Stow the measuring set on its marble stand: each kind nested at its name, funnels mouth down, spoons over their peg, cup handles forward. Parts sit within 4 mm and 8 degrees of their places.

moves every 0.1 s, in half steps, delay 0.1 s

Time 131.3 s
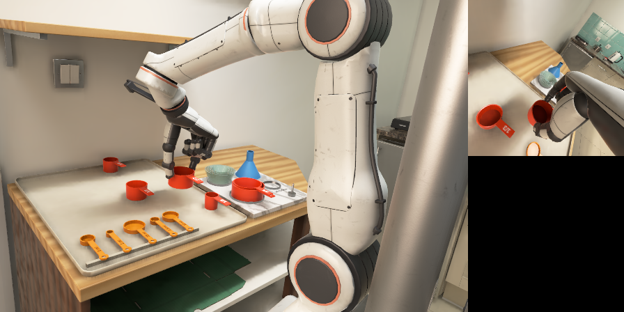C517 R481585481491599506559501581042t522523677i521609678m509563592r486561582l469559574e541492378

R622496546
R622498546502504497500
R618496544
R607498539
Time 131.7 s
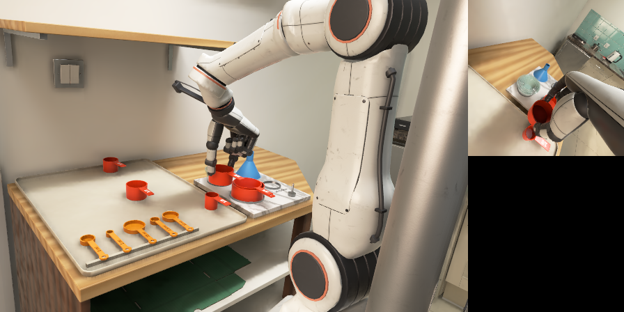C517 R504585490492600505560501580042t522523677i521609678m509563592r486561582l469559574e546492374

R586498532
R560498521
R532498512
R513498505
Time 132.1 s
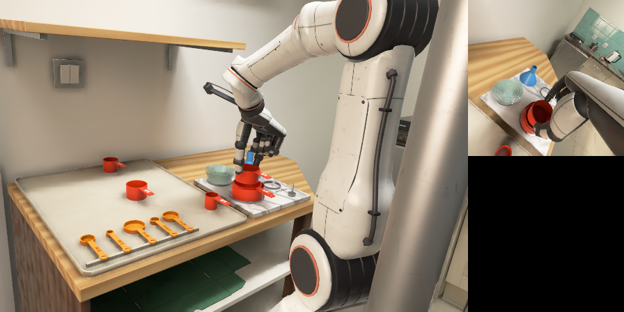C517 R521585496492600505560501580042t522523677i521609678m509563592r486561582l469559574e548492371

hold
hold
hold
hold
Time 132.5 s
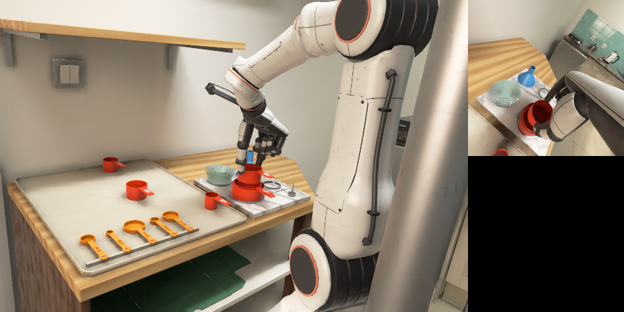C517 R521585497493600506560500580042t522523677i521609678m509563592r486561582l469559574e548492372

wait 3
R498498499
hold
R498500499
hold
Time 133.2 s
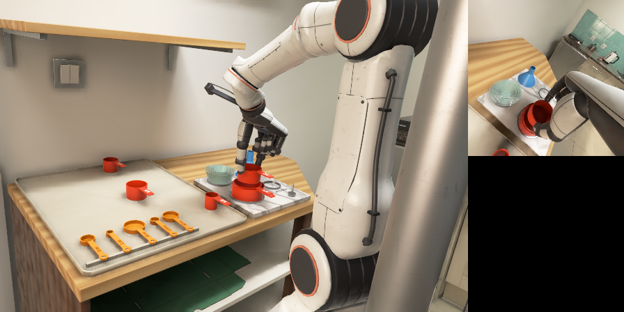C517 R521585497493600506560499580042t522523677i521609678m509563592r486561582l469559574e548492372

hold
R502500497
R502502497502500501500
R504510498
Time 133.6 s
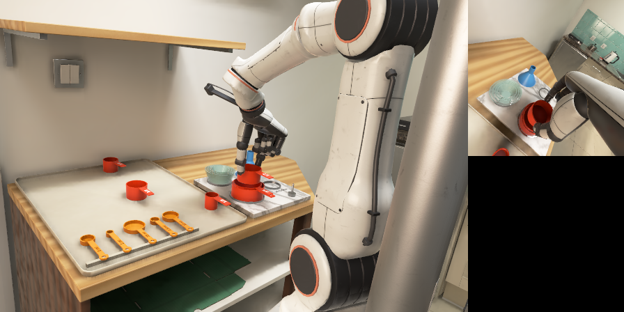C517 R521585496493600506560499580042t522523677i521609678m509563592r486561582l469559574e548492372

R504516498
R501524498
R498528499
R499528497
